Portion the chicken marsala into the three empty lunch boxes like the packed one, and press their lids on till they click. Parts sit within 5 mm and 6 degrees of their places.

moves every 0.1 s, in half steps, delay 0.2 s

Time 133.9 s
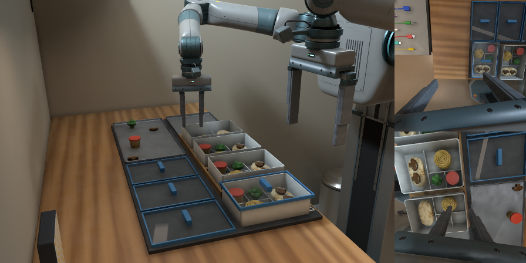C521 R494618567500600500400500496047e503527649 L562576438500600500456500590128e641526411

R338518502
R347520501
R363522502
R389526502
R418528502
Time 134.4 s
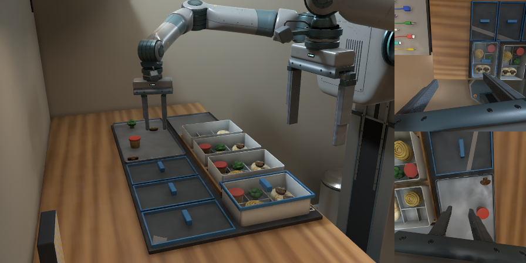C521 R463621567501600500400501497047e501532640 L562576438500600500456500590128e641526411

R449522502
hold
hold
R500500502500498502500
hold
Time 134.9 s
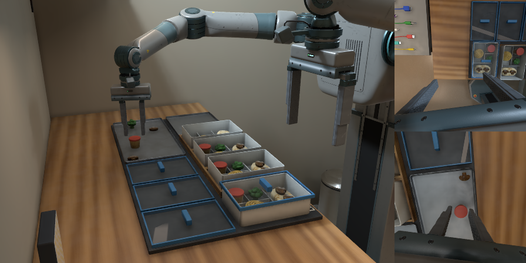C521 R446626567501600500400501497047e499538632 L562576438500600500456500590128e641526411

hold
hold
R502510500
R502518500
R502528500
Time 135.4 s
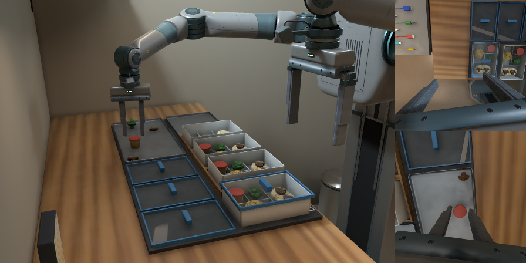C521 R446626567500600500400500496047e499538632 L562576438500600500456500590128e641526411

R502528500
R502522502
hold
hold
R502500502500500500497
